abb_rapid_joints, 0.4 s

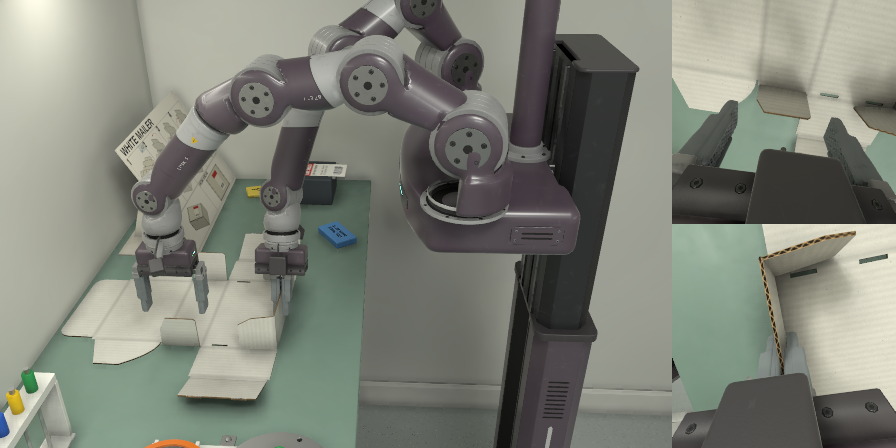R joints -29 36 73 52 53 18 -110, 373 48 892, 1 28 -96, 100 -2 1, 7. L joints -8 60 29 51 -1 41 -83, 555 121 950, 0 1 -100, -100 2 0, 94. Torso joints 882. Base. Camera 178 1079 1650, 7 -87 -48, -100 -7 -2
T_ROB_R: MoveAbsJ [-29.3,35.9,72.9,51.7,52.9,17.5,-110.0], vmax, fine, tool0;
T_ROB_R: g_MoveTo 7.1;
T_ROB_L: MoveAbsJ [-7.9,59.7,28.5,51.0,-0.5,40.9,-82.9], vmax, fine, tool0;
T_ROB_L: g_MoveTo 94.0;
Set_torso [882.4];
Set_base [0.0,0.0,0.0];

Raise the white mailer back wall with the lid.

T_ROB_R: MoveAbsJ [-29.4,37.2,72.6,50.9,53.0,17.3,-109.7], vmax, fine, tool0;
T_ROB_R: g_MoveTo 0.0;
T_ROB_L: MoveAbsJ [-7.9,61.2,28.1,50.0,-0.5,40.9,-82.9], vmax, fine, tool0;
